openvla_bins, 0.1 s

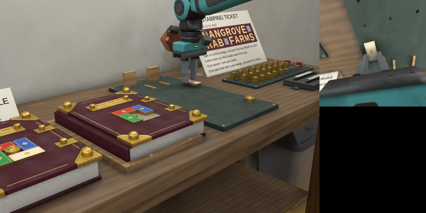R 96 -91 1161, 1 95 32, -74 22 -64, 27. Base. Camera 315, -1 -95 -32

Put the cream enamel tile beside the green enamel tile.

125 127 116 128 118 124 50 128 128 128
